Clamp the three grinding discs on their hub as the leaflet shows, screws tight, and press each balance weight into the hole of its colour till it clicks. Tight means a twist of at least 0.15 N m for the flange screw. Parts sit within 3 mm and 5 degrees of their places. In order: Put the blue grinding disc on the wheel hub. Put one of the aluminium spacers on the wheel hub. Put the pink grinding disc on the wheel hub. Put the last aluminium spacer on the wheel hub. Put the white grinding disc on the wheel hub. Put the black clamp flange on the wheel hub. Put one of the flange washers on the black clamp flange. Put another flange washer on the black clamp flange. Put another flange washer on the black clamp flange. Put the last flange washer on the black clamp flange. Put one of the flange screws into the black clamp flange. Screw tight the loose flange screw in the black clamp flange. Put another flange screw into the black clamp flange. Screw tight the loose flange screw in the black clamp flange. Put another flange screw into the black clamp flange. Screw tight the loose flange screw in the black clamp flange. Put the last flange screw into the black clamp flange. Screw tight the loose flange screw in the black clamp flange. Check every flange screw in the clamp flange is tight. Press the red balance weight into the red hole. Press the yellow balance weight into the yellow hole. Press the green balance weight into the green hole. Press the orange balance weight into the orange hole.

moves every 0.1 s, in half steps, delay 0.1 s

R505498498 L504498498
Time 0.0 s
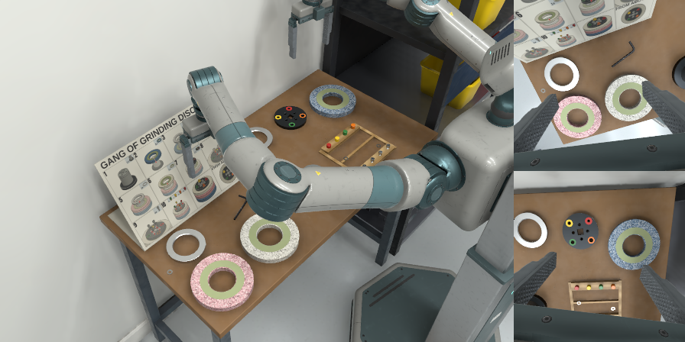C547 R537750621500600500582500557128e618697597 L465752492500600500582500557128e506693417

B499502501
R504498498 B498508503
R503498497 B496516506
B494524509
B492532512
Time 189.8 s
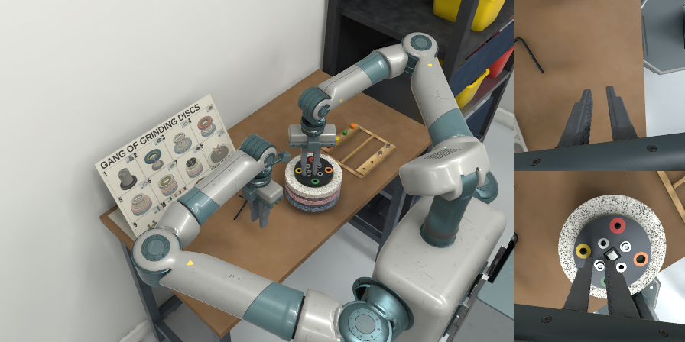C547 R532789517499600500599501511019e607713557 L495785469500600500572500430022e444727401

R501498498503360499500
R500498496503360499500
R502498496500360500500e496516503
R501498498500360500500
R501498498501362498500
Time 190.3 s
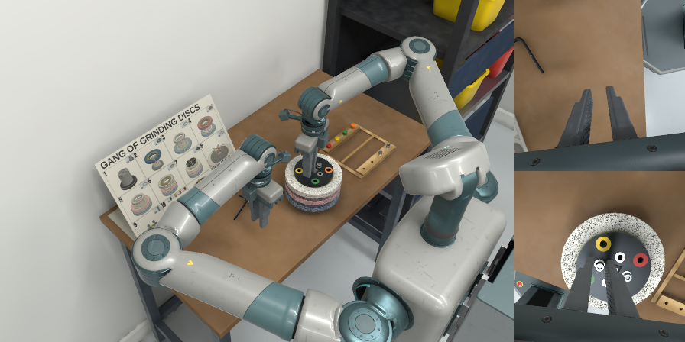C547 R532789517500600500539500592019e606717558 L495785469500600500572500430022e444727401

R501498498503394499500
R499498497500440500500
R501498498500476500500
R501498498e498496499
hold
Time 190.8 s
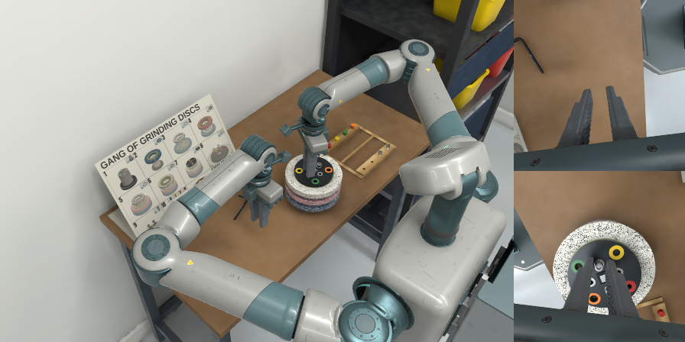C547 R532789517500600500472500596019e606719559 L495785469500600500572500430022e444727401

hold
hold
R501498498500502500481
hold
R501498498
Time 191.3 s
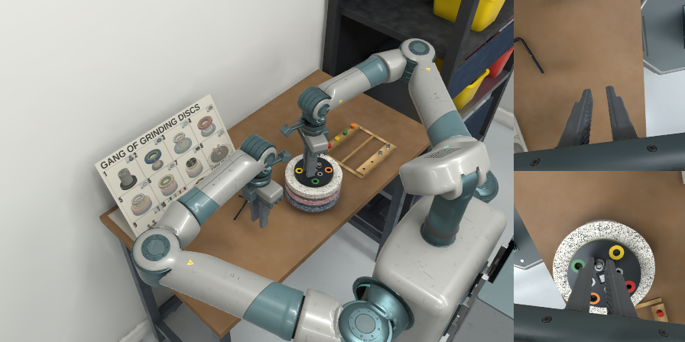C547 R532789517500600500471500596012e606718558 L495785468500600500572500430022e444727401

hold
R501498498502514501500
R501498498500556500500
R501498498500598500500e495494497
R501498498500626500500
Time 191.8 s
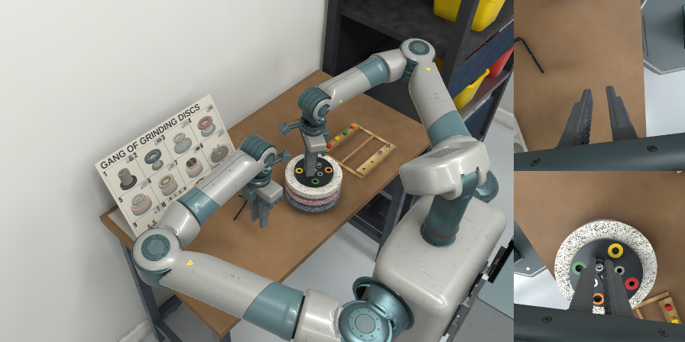C547 R532789517500600500490500600012e606718558 L495785469500600500572500430022e444727401

R501498498500636500500e497484496
R501498498500640500500
R501498498500640500500
R499498497500640500500e497484496
R499498497499640502500
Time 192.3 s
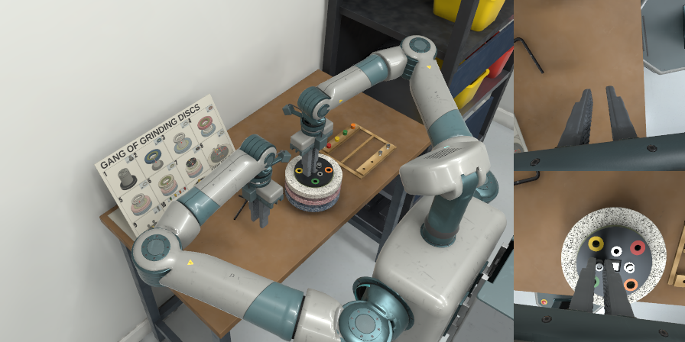C547 R532789517500600500580500560012e606715558 L495785469500600500572500430022e444727401

R499498497501640503500
R499498497501640503500e496486496
R499498497499640502500
R499498497499640502500e498480495
R499498497499640502500
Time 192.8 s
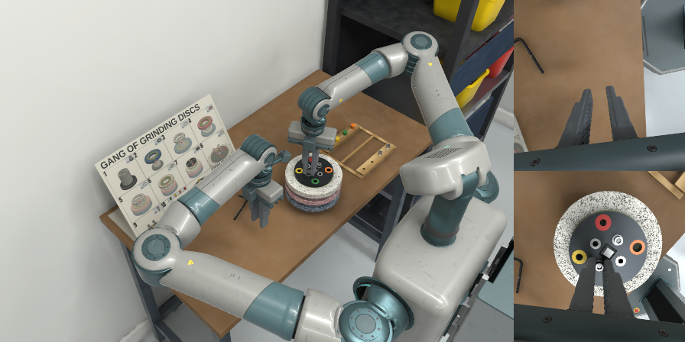C547 R532789518500600500592500460012e607712557 L495785469500600500572500430022e444727401

R499498497502640501500
R497498496502640501500e496484496
R497498496501640503500
R497498496501640503500e498480495
R496498498501640503500
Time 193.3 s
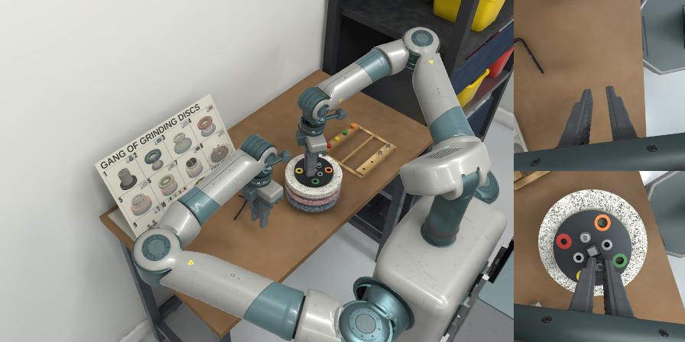C547 R532789517500600500500500400012e606707556 L495785469500600500572500430022e444727401

R498498499501638503500e497478492
R498498499501638503500
R498498499502640501500
R498498499500640500500e493478492
R498498499500640500500
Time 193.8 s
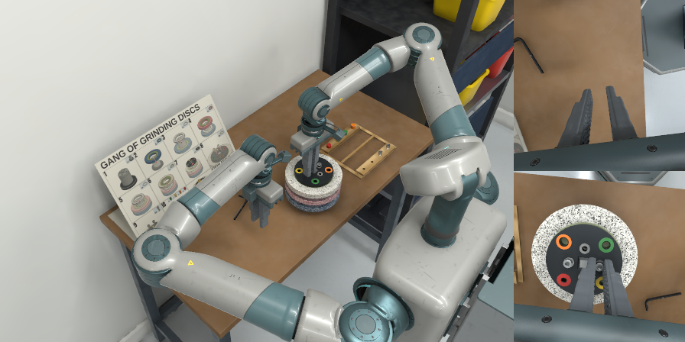C547 R532789517500600500419500442012e606703554 L495785468500600500572500430022e444727401

R498498499502640501500
R498498499502640501500e494476490
R498498499502640501500
R498498499502634501500
R500498500502598501500e496480491
